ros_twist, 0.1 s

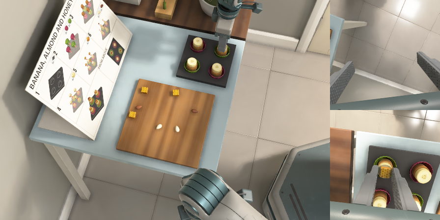R 405 -506 64, 0 0 -100, 52 85 0, 28. L 688 78 260, 0 0 -100, 0 100 0, 128. Base. Camera 802 283 1307, -10 -44 -89, -96 27 -2

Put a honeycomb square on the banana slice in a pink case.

right_twist: {linear: {x: 0.003, y: -0.001, z: 0.055}, angular: {x: 0.00, y: 0.00, z: 0.00}}
right_gripper: {position: 0.034}
left_twist: {linear: {x: 0.000, y: 0.000, z: 0.000}, angular: {x: 0.00, y: 0.00, z: 0.00}}
left_gripper: {position: 0.128}
cmd_vel: {linear: {x: 0.000, y: 0.000}, angular: {z: 0.00}}
